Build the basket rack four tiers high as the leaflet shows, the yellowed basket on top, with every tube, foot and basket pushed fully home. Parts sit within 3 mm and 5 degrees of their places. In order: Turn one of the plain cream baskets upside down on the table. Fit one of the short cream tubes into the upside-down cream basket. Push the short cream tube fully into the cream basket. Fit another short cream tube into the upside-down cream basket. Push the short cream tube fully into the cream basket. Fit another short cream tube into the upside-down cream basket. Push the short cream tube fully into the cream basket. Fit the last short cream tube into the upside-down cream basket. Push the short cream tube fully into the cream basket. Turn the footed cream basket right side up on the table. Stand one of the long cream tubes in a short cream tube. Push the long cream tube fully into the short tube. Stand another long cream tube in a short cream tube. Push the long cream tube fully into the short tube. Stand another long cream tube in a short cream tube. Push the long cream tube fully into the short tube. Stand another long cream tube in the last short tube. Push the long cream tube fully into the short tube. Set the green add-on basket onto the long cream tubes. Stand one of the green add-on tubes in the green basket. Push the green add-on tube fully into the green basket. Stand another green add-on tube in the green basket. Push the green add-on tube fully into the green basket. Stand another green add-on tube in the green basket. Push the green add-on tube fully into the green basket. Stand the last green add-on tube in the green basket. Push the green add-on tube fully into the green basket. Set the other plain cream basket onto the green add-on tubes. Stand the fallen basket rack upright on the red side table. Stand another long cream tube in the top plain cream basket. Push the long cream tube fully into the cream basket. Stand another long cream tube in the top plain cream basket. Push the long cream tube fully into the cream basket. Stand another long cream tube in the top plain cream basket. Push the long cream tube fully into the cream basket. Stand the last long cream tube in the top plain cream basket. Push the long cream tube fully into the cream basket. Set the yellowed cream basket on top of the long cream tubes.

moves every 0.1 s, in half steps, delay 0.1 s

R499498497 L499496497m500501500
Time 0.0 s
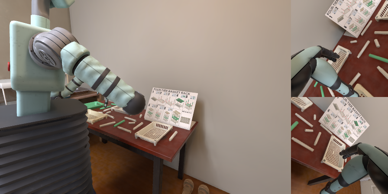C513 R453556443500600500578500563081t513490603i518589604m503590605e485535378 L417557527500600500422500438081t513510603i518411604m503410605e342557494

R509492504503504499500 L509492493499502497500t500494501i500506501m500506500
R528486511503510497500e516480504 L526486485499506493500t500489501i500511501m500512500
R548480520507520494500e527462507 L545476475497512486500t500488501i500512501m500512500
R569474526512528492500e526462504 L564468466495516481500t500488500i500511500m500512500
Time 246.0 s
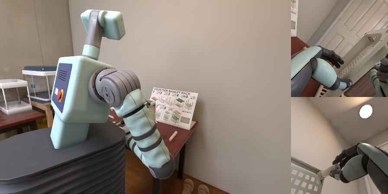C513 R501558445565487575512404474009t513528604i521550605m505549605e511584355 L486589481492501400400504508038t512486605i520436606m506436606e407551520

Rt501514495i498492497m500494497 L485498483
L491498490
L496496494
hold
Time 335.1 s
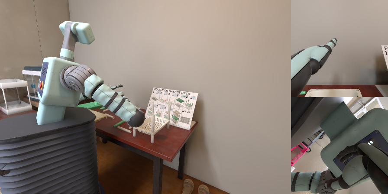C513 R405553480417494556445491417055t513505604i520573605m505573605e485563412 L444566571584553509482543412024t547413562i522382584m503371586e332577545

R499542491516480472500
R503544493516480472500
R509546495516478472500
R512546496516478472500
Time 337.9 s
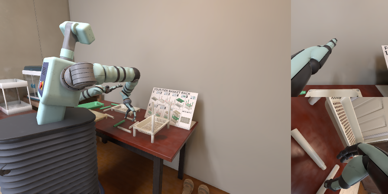C513 R471603505477595478583508446055t513505604i520573605m505573605e477516469 L444566571584553509482543412024t547413562i522382584m503371586e332577545

R517522511501494487500
R507518503
R503510499
hold
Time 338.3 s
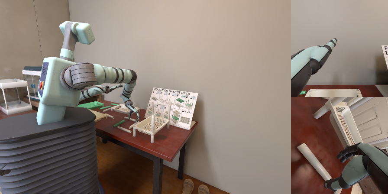C513 R476608509487596477586500450055t513505604i520573605m505573605e472520472 L444566571584553509482543412024t547413562i522382584m503371586e332577545

hold
hold
R498508499t500505500i500494500m500495500
R498520499
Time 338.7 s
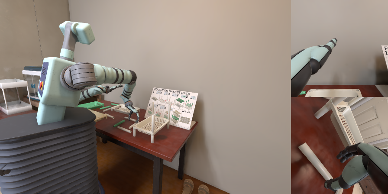C513 R476609509487597477587500450055t513506604i520572605m505573605e472520472 L444566571584553509482543412024t547413562i522382584m503371586e332577545

R497526497503500499500i500494500m500495500
R497530497t500504500i500495500m500495500
R499528497t500504500i500495500m500495500
R499522497t500504500i500495500m500495500
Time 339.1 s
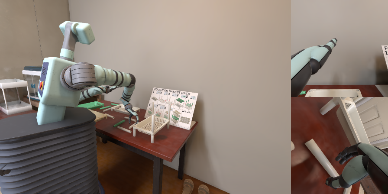C513 R475616509487597478587500450042t513511605i520565605m505566605e471525473 L444566571584553509482543412024t547413562i522382584m503371586e332577545

R500512496t500504500i500496500m500495500
R500506496t500504500i500496500m500495500
R499502497t500504500i500496500m500495500
Rt500504500i500496500m500495500
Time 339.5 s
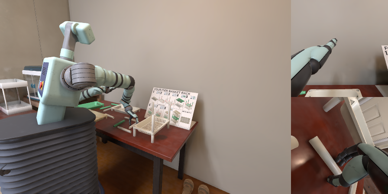C513 R476619509487597478586500450031t513516605i520560605m505560605e470529473 L444566571584553509482543412024t547413562i522382584m503371586e332577545

Rt500505500i500496500m500495500
Rt500505500i500496500m500495500
Rt500505500i500496500m500495500
Rt500505500i500496500m500495500
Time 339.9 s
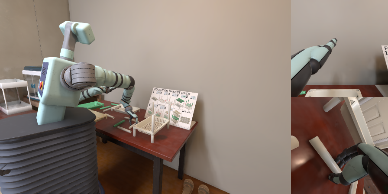C513 R476619509488597478587500450021t513521605i520556605m505554605e469529473 L444566571584553509482543412024t547413562i522382584m503371586e332577545

Rt500505500i500495500m500495500
Rt500505500i500495500m500494500
R501492498t500499500i500495500m500500499
R501484498
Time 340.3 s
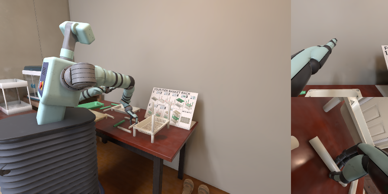C513 R476618509487597478587500450015t513523605i520551606m505550606e470528473 L444566571584553509482543412024t547413562i522382584m503371586e332577545

R499468497t500509498i500498499m500495498e510486496
R499456497t501516495i499497498m500492497
R499454497t502520494i499495498m500491497
R499462497t501517495i499494498
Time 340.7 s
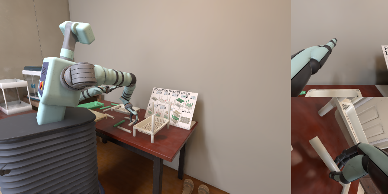C513 R476612509488597479587500450013t513525605i520551605m506550606e472524472 L444566571584553509482543412024t547413562i522382584m503371586e332577545

R501476498i499493498m499491496
hold
Rm499490495
hold
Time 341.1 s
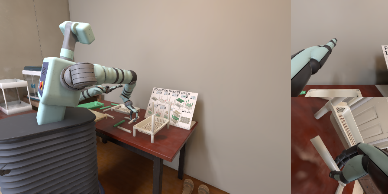C513 R476608509487597478587500450012t513526605i520551605m506550606e473520472 L444566571584553509482543412024t547413562i522382584m503371586e332577545

R500496496
R498492490501496507500
R493486484502492516500
R490482476503488523500
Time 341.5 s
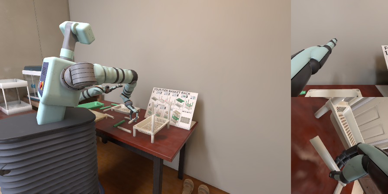C513 R475607508484596479588504452012t513525605i520550605m506550605e474520471 L444566571584553509482543412024t547413562i522382584m503371586e332577545

R490478472506486528500
R491478470506484533500
R491478470508484534500
R491480470510486532500
